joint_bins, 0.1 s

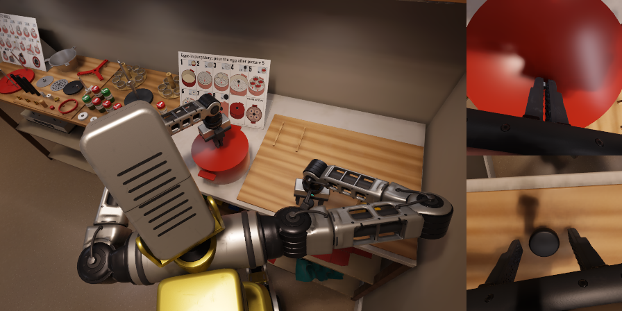R joints 70 96 -95 137 -107 72 -116, 248 -346 34, 0 0 -100, 35 94 0, 65. L joints 100 -6 -109 55 110 -80 -98, 510 -58 127, 0 0 -100, 42 -91 0, 5. Torso joints 381. Base. Camera -163 -129 964, 59 2 -81, -12 -99 -12

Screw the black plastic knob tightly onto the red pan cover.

128 128 128 128 128 128 128 151 128 128 128 129 128 128 128 0 128 128 128 128
